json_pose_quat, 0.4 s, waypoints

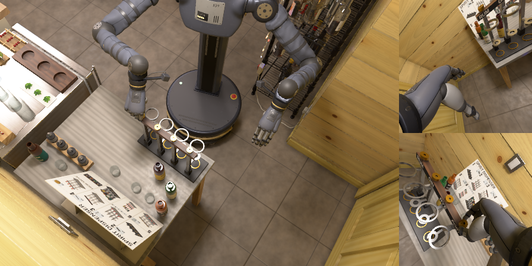R 618 -140 293, -3 -3 -100, 99 15 -3, 9, tips 16 30 124, 15 63 125, 7 45 63, -10 43 56, -22 42 51. L 520 340 242, 0 0 -100, -97 26 0, 96, tips 15 12 123, 21 -106 124, 4 -106 125, -13 -107 122, -28 -104 102. Base. Camera 1161 193 1463, -41 -7 -91, -26 96 4
{"right": {"position": [0.618, -0.140, 0.293], "rotation": [0.001, -0.653, -0.757, 0.022], "gripper": 0.009, "thumb": [0.016, 0.030, 0.124], "index": [0.015, 0.063, 0.125], "middle": [0.007, 0.045, 0.063], "ring": [-0.010, 0.043, 0.056], "little": [-0.022, 0.042, 0.051]}, "left": {"position": [0.520, 0.340, 0.242], "rotation": [0.001, -0.608, 0.794, 0.000], "gripper": 0.096, "thumb": [0.015, 0.012, 0.123], "index": [0.021, -0.106, 0.124], "middle": [0.004, -0.106, 0.125], "ring": [-0.013, -0.107, 0.122], "little": [-0.028, -0.104, 0.102]}, "base": [0.000, 0.000, 0.000]}

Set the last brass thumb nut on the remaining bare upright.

{"right": {"position": [0.618, -0.140, 0.291], "rotation": [-0.001, -0.653, -0.757, 0.019], "gripper": 0.000, "thumb": [0.018, 0.050, 0.117], "index": [0.018, 0.044, 0.118], "little": [-0.022, 0.042, 0.050]}, "left": {"rotation": [0.001, -0.608, 0.794, -0.002]}}
